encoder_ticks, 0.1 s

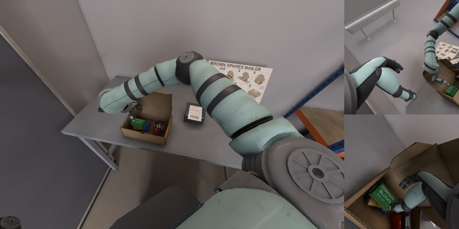R joints 101 30 -103 84 106 -106 151, 541 -100 111, -11 -12 -99, 74 -68 0, 49, tips 13 8 105, 18 70 105, 3 70 105. L joints 46 19 36 115 131 -129 25, 452 224 367, 31 -65 -70, -32 62 -72, 65, tips 12 0 105, 18 -78 105, 4 -78 105. Torso joints 264. Base. Head -30 43. Camera 118 -40 569, 55 -37 -75, -50 -86 5
3202,2390,880,3005,3253,842,3765,49,13,8,105,18,70,105,3,70,105,2576,2262,2462,3359,3540,584,2332,65,12,0,105,18,-78,105,4,-78,105,264,0,0,2048,1704,2539

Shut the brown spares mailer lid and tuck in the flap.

3202,2388,879,3005,3255,841,3767,49,13,8,105,18,69,105,3,70,105,2577,2263,2462,3360,3540,585,2333,65,13,0,105,18,-79,105,4,-79,105,264,0,0,2048,1705,2539
